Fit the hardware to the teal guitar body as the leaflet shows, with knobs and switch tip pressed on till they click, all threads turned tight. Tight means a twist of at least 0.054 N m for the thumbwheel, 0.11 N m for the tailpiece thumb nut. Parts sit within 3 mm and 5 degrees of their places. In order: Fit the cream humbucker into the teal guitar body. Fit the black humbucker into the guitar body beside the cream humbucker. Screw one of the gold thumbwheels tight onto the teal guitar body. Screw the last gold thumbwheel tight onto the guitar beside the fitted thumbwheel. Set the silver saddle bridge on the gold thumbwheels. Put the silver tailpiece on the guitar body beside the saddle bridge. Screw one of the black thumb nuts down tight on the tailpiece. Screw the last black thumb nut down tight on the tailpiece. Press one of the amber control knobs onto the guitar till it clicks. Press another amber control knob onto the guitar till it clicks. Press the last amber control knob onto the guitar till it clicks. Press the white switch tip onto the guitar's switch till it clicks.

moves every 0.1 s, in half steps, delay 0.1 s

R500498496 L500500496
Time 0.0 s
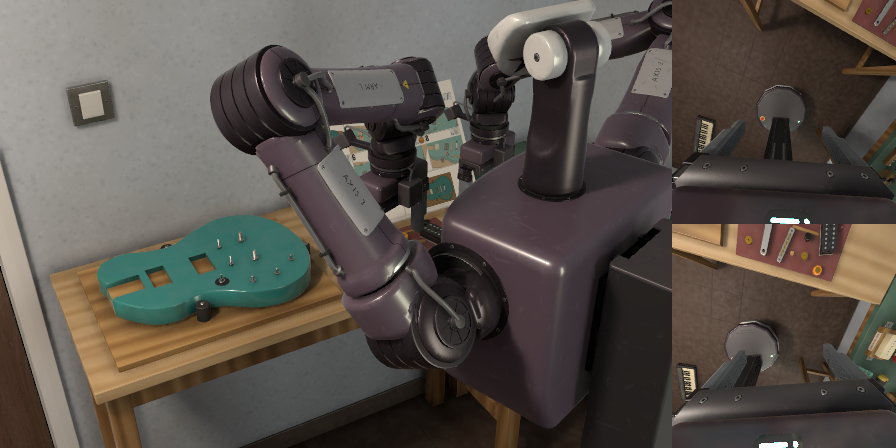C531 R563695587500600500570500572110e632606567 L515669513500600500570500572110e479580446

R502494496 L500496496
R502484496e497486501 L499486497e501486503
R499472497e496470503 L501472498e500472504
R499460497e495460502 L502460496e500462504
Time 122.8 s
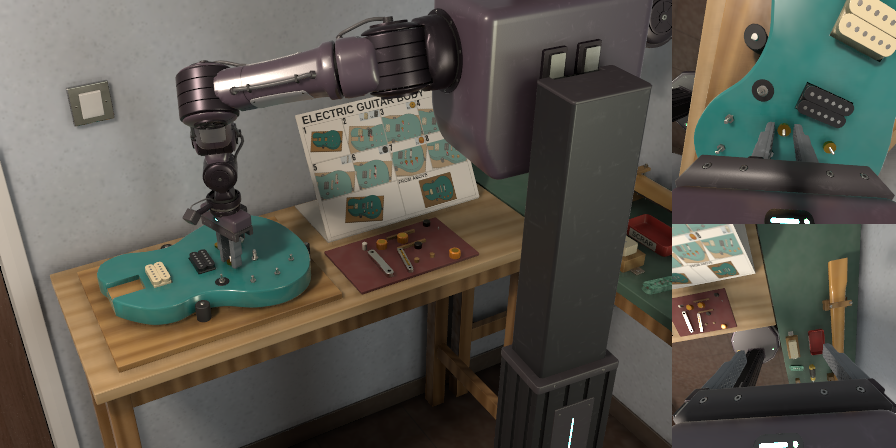C531 R622658667500600500593500537110e677569620 L436740609500600500416500553026e445623552

L500498497500386500500
L501498499500388500500
L501498499500388500500
L501498499501386501500
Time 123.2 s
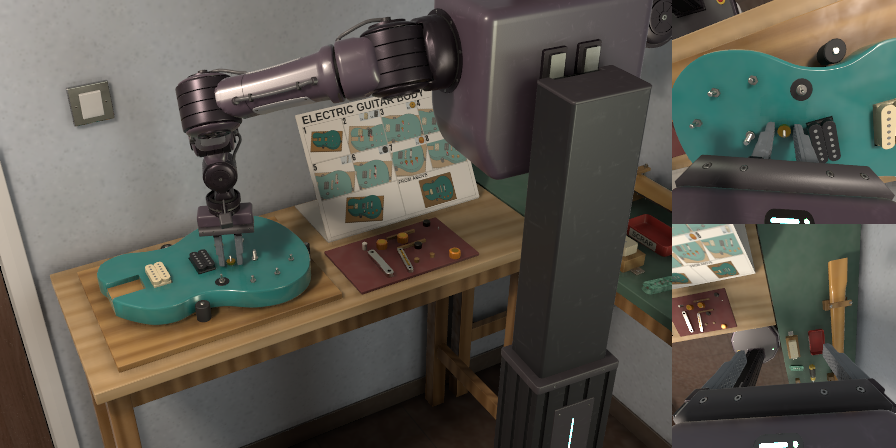C531 R622658667500600500593500537110e677569620 L436740609500600500402500481026e446625550

L503498497500386500500e503510497
L501498499500386500500
L501498501500388500500
L501500499500388500500
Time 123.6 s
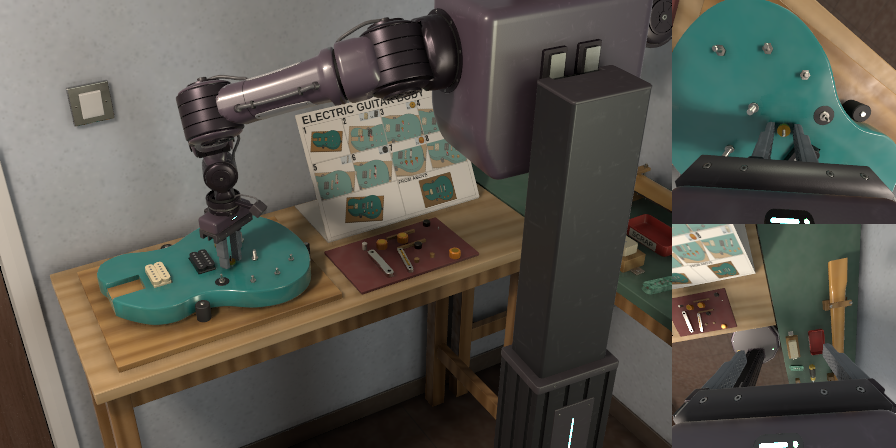C531 R622658667500600500593500537110e677569620 L436740609500600500461500408026e446629548

L501500499500388500500
L501498499500386500500
L503498497500386500500e503508500
L501498496500386500500
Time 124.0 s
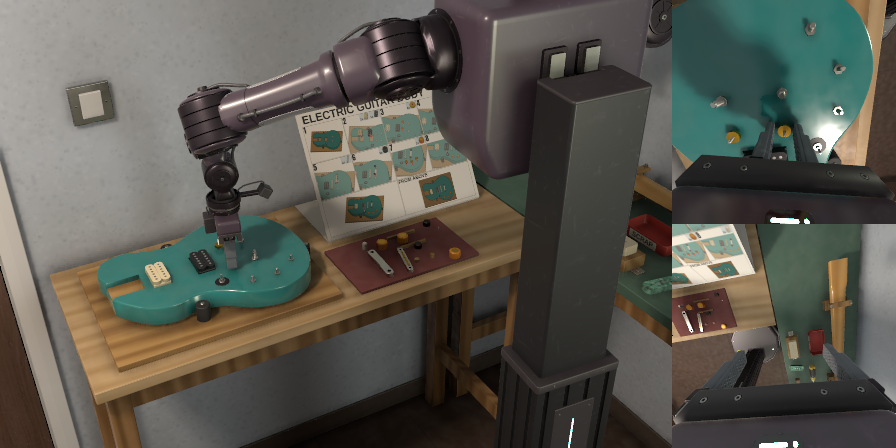C531 R622658667500600500593500537110e677569620 L436740609500600500535500406026e447631547

L501498499500388500500
L501500499500388500500
L501498499500386500500
L500498497500386500500
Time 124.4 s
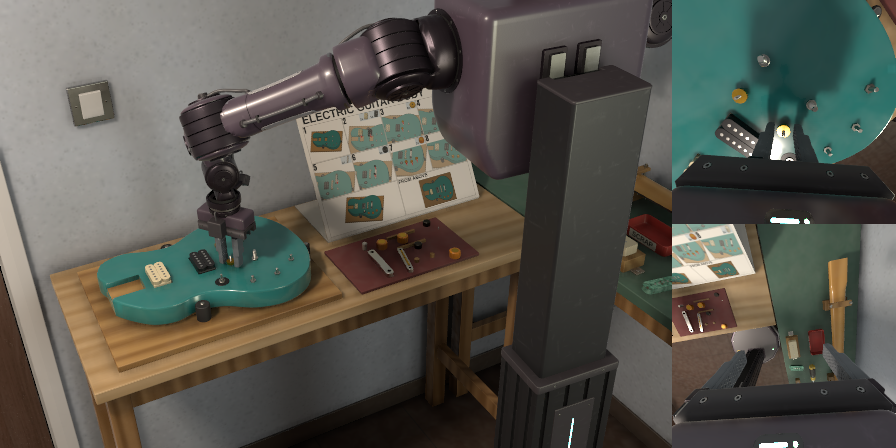C531 R622658667500600500593500537110e677569620 L436740609500600500594500466026e448633545

L501498499500388500500
L501498499500394500474
L501498499500430500500e501504504
L501500499500474500500
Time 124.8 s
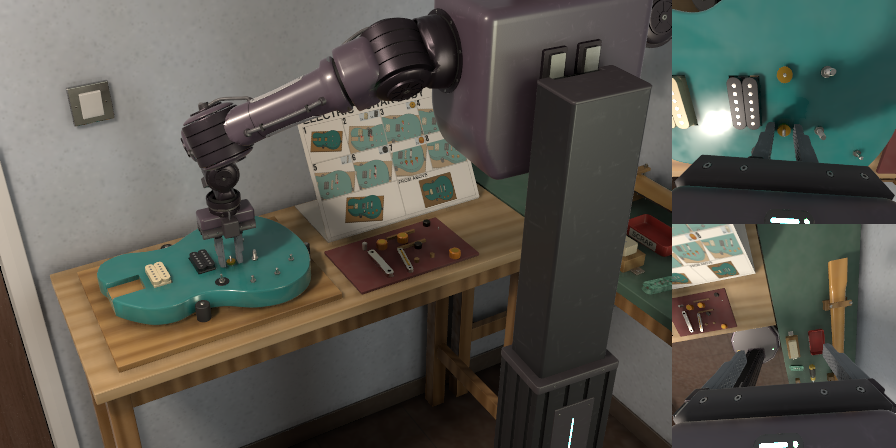C531 R622658667500600500593500537110e677569620 L436740609500600500588500547026e449636544

hold
hold
hold
L501498499500506500500
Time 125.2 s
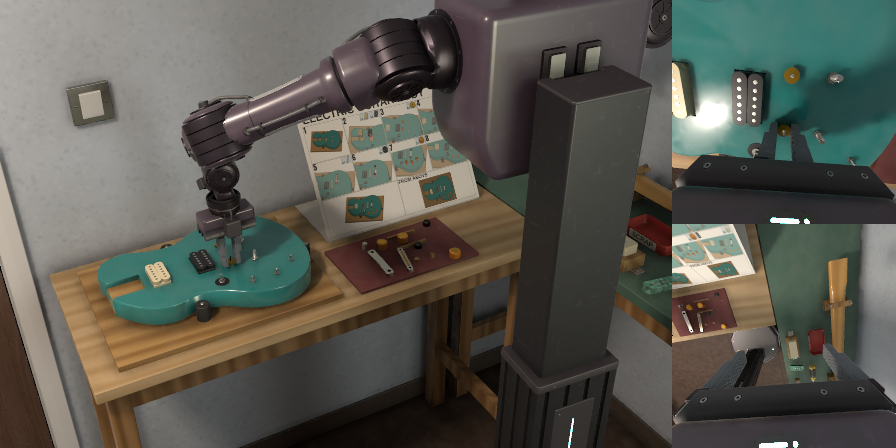C531 R622658667500600500593500537110e677569620 L436740609500600500587500548018e449636544

L501498499500544500500
L501498499500588500500
L501498499501608501500
L501498499501612501500
